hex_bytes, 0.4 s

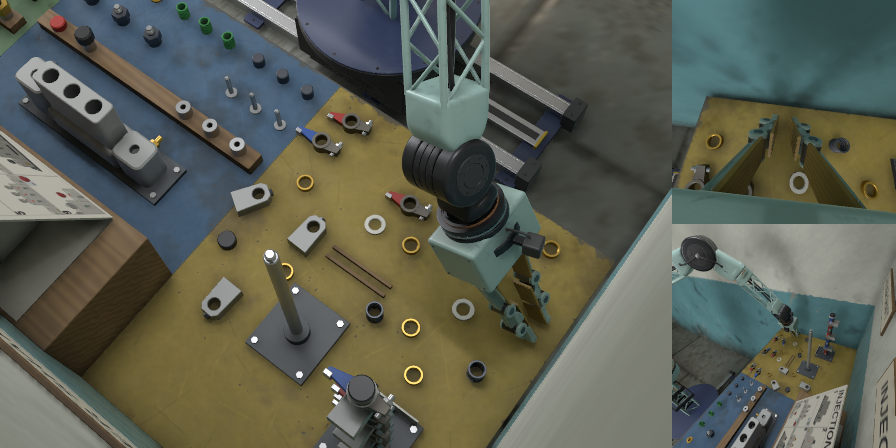R 216 1192 363, 39 86 -32, -63 0 -78, 23. Camera 1223, -5 91 40, 100 6 0

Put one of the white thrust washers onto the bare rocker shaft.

7BA8CD501800800800B76
